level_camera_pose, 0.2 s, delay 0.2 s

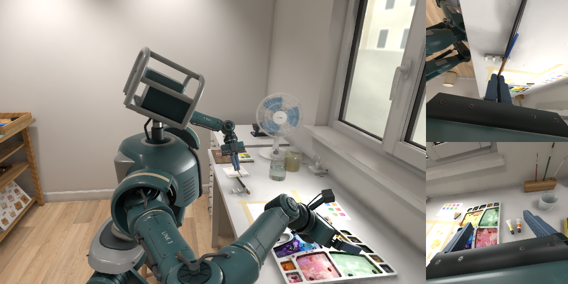R 334 465 596, 82 50 27, 31 0 -95, 110. L 126 570 1202, 21 77 -60, 98 -15 15, 4. Base. Camera 675, 1 34 94, 100 -2 0
R584616399582550527531500405110 L532642550521577440598485515004 B500500500

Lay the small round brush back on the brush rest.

L527660549514575435598500521000
